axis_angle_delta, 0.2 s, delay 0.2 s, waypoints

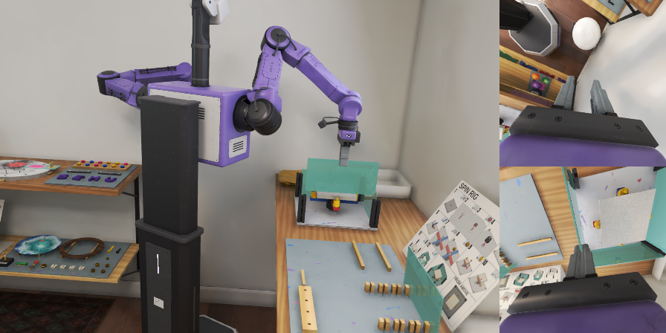R 305 -451 254, 0 0 -100, 88 47 0, 2. L 393 351 293, 0 0 -100, 71 71 0, 33. Base. Camera -1137 -930 666, 82 49 -29, 53 -85 5

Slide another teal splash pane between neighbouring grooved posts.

right position: 0.0 0.0 -2.0; rotation: 0.28 0.09 -0.96 0.7; gripper: 0.0
left position: 0.0 0.0 0.0; rotation: -0.12 -0.01 -0.99 0.7
base: 0.0 0.0 0.0
